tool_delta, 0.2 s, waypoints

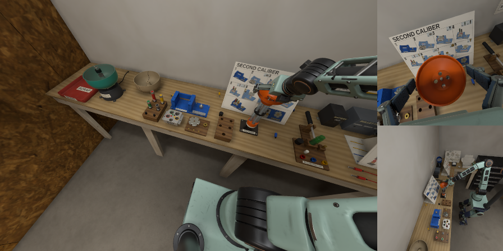R 390 404 456, 25 75 61, 92 0 -38, 138. Base. Camera 678, 0 82 57, 100 0 0

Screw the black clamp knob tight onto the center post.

R515500483500500500500 B500500500
